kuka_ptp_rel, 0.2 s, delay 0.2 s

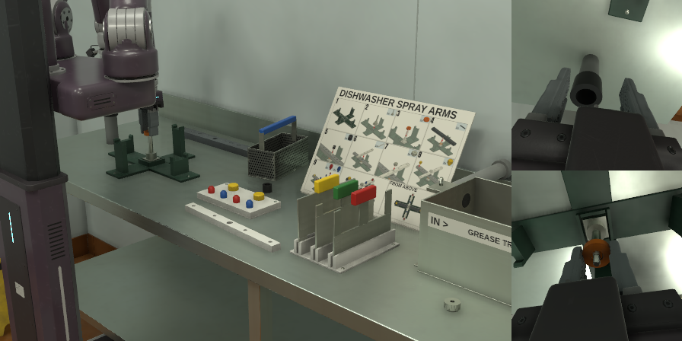R joints -51 43 32 88 0 16 51, 303 108 891, 0 0 -100, -1 -100 0, 32. L joints 31 29 31 105 0 14 -122, 349 363 949, 1 0 -100, -100 0 -1, 65. Torso joints 816. Base. Camera -941 -1703 1494, 64 70 -32, 73 -68 -2

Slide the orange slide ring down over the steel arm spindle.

R: PTP_REL {A1 -0.07, A2 2.74, A3 0.39, A4 -1.86, A5 -0.06, A6 -1.28, A7 0.13}
R: GRIP(0.0)
